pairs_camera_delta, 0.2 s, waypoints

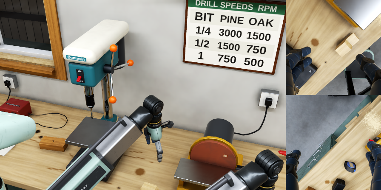R 363 404 1075, 1 85 52, -43 -47 77, 126, tips 0 -75 146, 12 74 147, -12 74 147. L 51 228 1393, 5 78 63, 31 58 -75, 88, tips 0 54 147, 12 -51 147, -12 -51 147. Camera 1170, -1 -85 -52

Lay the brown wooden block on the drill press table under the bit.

R: position x=+0 y=-1 z=+0 | L: position x=-113 y=-10 z=+33 rotation rx=+0.8 ry=+0.5 rz=+0.8 grip=+5 thumb thumb_x=+0 thumb_y=+2 thumb_z=-1 index index_x=+0 index_y=-4 index_z=+0 middle middle_x=+0 middle_y=-4 middle_z=+0
